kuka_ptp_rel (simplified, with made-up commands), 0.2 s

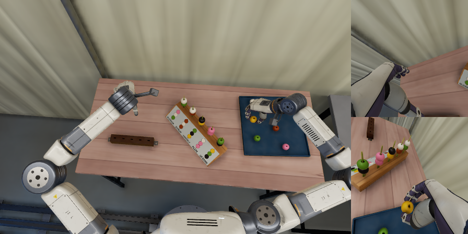R joints 77 88 -75 105 107 -64 -19, 462 -413 156, -14 4 -99, 82 57 -9, 24, tips 15 25 124, 24 64 125, 6 63 125, -10 42 56, -22 42 51. L joints 110 31 -90 93 -105 82 -116, 615 91 306, 0 0 -100, -100 0 0, 96, tips 15 12 123, 21 -106 124, 4 -106 125, -13 -107 122, -28 -104 102. Torso joints 643. Base. Camera 128 25 1151, 40 -9 -91, -25 -97 -2

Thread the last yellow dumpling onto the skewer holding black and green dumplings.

R: PTP_REL {A1 1.03, A2 -1.74, A3 2.27, A4 4.85, A5 0.88, A6 -2.86, A7 1.31}
R: GRIP(8.9)
R: SET_ring({ring_x -0.4, ring_y 0.7, ring_z -0.9})
